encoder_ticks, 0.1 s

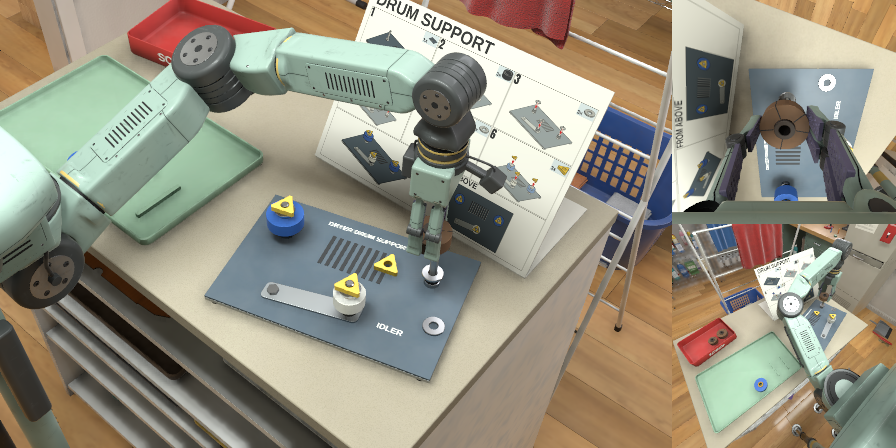R joints 2 114 81 78 68 103 -10, 621 -388 116, 0 0 -100, -96 -28 0, 55. Torso joints 577. Base. Camera -75 -801 980, 52 44 -73, 65 -76 0
2069,3341,2965,2931,2825,3222,1934,55,577,0,0,2048

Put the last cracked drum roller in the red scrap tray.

1984,3343,2934,2999,2809,3224,1936,46,577,0,0,2048
